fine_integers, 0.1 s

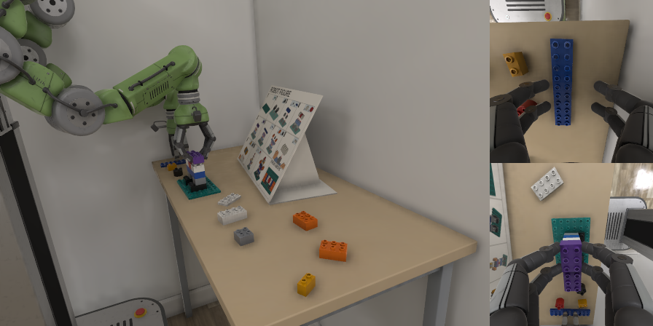R 388 -60 111, 0 0 -100, -100 -2 0, 24, tips 19 -21 145, 18 20 146, -18 20 145, -18 -20 146. L 395 267 25, 0 1 -100, 4 100 1, 62, tips 19 39 141, 18 -39 141, -18 -39 140, -18 40 140. Base. Camera 199 -948 363, 34 89 -31, 92 -38 -8
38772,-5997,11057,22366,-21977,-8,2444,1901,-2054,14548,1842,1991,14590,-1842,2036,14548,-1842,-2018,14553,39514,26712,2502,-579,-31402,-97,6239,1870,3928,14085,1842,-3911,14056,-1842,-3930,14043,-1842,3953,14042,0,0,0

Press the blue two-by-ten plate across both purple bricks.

38790,-5986,11094,22358,-21993,-10,952,1883,1189,12803,1842,-2677,11620,-1842,-2396,11808,-1842,2455,11723,39530,26726,2509,-578,-31409,-105,6321,1872,3935,14082,1842,-3943,14061,-1842,-3937,14012,-1842,3943,14007,3,0,1
